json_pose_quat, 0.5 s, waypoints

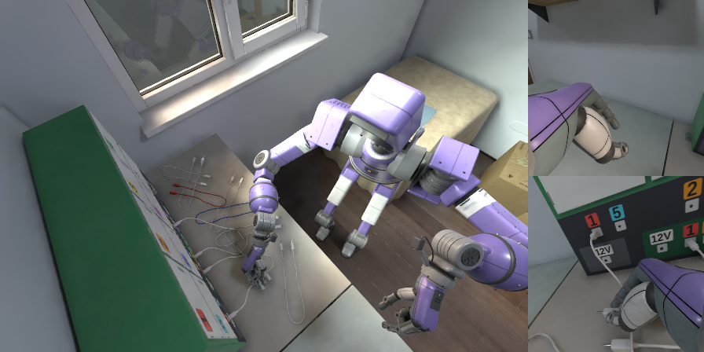R 632 -131 30, 35 68 -64, 89 -46 0, 0, tips 15 37 124, 16 58 126, 6 44 65, -10 41 57. L 540 202 302, 43 -44 -79, -85 -50 -19, 13, tips 15 -27 124, 15 -67 125, 6 -44 74, -10 -40 66. Base. Camera 717 36 1006, -40 -37 -84, -59 81 -7
{"right": {"position": [0.632, -0.131, 0.030], "rotation": [0.221, -0.775, -0.470, -0.361], "gripper": 0.000, "thumb": [0.015, 0.037, 0.124], "index": [0.016, 0.058, 0.126], "middle": [0.006, 0.044, 0.065], "ring": [-0.010, 0.041, 0.057]}, "left": {"position": [0.540, 0.202, 0.302], "rotation": [0.077, 0.807, -0.495, 0.314], "gripper": 0.013, "thumb": [0.015, -0.027, 0.124], "index": [0.015, -0.067, 0.125], "middle": [0.006, -0.044, 0.074], "ring": [-0.010, -0.040, 0.066]}, "base": [0.000, 0.000, 0.000]}

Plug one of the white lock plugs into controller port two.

{"right": {"position": [0.626, -0.159, 0.097], "rotation": [0.189, -0.843, -0.330, -0.380], "thumb": [0.019, 0.071, 0.108], "index": [0.023, 0.025, 0.108], "middle": [0.006, 0.045, 0.062], "ring": [-0.010, 0.042, 0.057]}, "left": {"thumb": [0.016, -0.026, 0.124], "index": [0.015, -0.066, 0.125], "ring": [-0.010, -0.040, 0.067]}}
